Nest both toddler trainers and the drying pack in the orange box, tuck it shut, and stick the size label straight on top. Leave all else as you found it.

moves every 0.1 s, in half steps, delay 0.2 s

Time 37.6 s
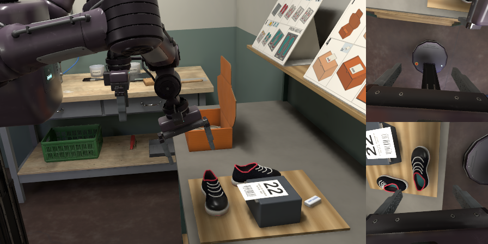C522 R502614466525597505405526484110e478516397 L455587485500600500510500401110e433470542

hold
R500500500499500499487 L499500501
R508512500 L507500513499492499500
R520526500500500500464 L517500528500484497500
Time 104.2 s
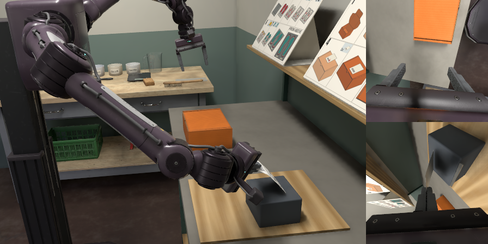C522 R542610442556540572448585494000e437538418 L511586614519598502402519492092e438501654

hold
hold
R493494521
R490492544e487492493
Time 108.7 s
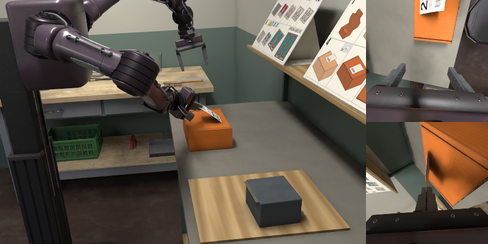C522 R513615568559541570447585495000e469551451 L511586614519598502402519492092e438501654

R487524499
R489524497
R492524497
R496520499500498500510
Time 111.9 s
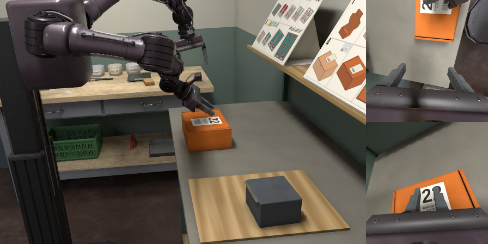C522 R526621571574565518502525403027e480545485 L511586614519598502402519492092e438501654

R506526500484496498500
R500528497494498500500
R497526497
R497516497
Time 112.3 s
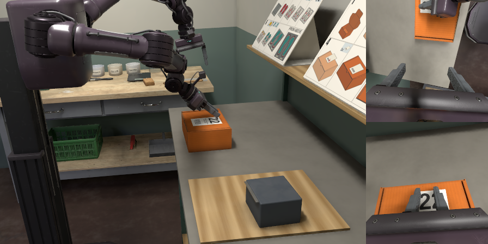C522 R530625573574567507509500400027e479545497 L511586615519598502402519491092e438501654

R496506499
R494494497
R493482496
R476480496
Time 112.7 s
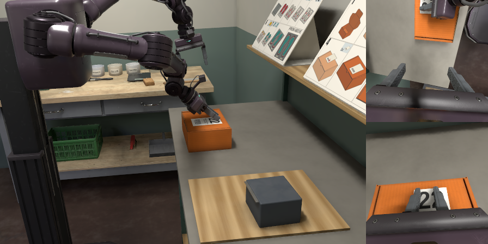C522 R530628573574566507510500400027e478546498 L510586614519598502402519492092e438501654

R453490493
R453500493
R468506496
R483516497
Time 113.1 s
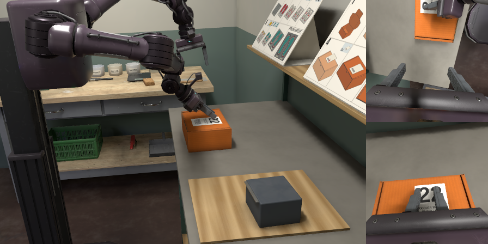C522 R525626573574567507510500400027e479547496 L511586614519598502402519492092e438501654

R493520499
R497512497
R497506497
R496494496
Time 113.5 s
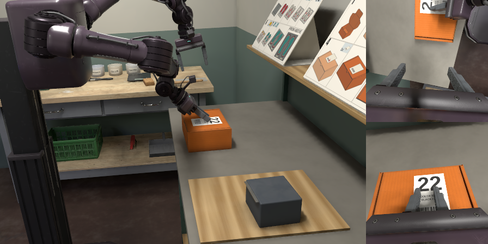C522 R521628573574567507510500400027e478549497 L511586614519598502402519492092e438501654

R492482497
R476480496
R455488494
R455500494
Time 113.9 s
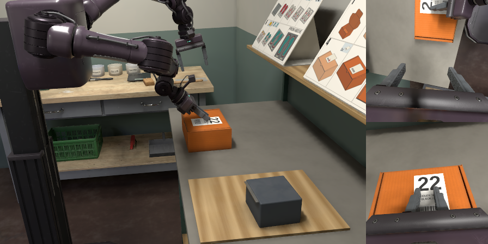C522 R520627572574567507510500400027e478549496 L511586614519598502402519492092e438501654

R466510494
R482516496
R494518497
R499510499
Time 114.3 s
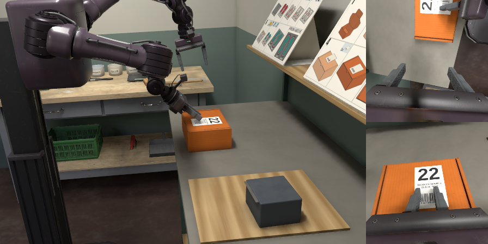C522 R512626572574567507510500400027e477553496 L510586614519598502402519492092e438501654

R497508497
hold
hold
R497492497
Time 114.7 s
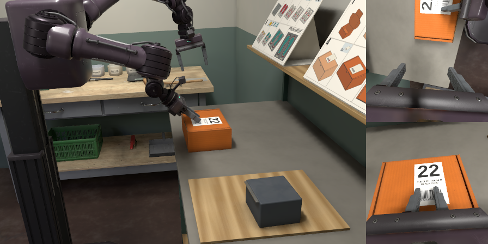C522 R511628572575566507510500400027e477553496 L511586614519598502402519492092e438501654

R496472496500500503504e504490499
R496446493
R487432487500500500521
R478444480e507474499
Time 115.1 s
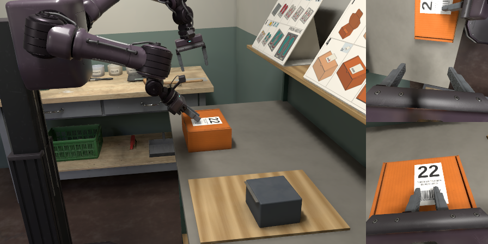C522 R511626571574567507510500400027e477553496 L511586614519598502402519492092e438501654

R472464474e515416521
R470474470e514392528
R472476466500502500515e506406520
R464474457e498406516
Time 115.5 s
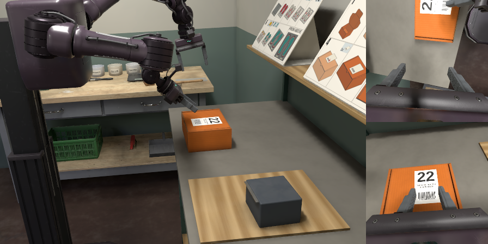C522 R508614568574567508510501401048e479543496 L511586614519598502402519492092e438501654

R457474447499500501508e491402520
R461478452e489424517
R471484464e490456510
R483492483e494480506
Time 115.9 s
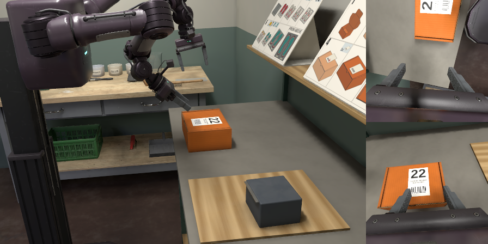C522 R500609559574567508510501401070e479522501 L511586614519598502402519491092e438501654

R494498494
R497500497500502500500
R499498496
R497498497
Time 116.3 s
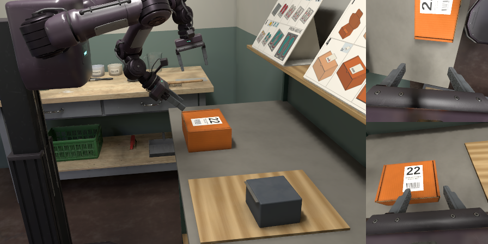C522 R497607555574567508510500401070e478515502 L511586614519598502402519492092e438501654

hold
hold
hold
R496500499
